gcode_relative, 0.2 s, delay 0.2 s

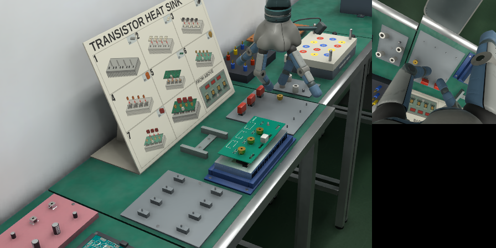R 470 54 89, 0 0 -100, 23 97 0, 24, tips 0 -21 158, 124 0 138, 0 21 157, -124 0 138. Camera -91 1048 659, 56 -65 -51, -78 -62 -6

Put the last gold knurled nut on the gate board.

G91 G1 X6.5 Y-18.5 Z-10.0 A-0.4 B0.0 C15.2 S23.5
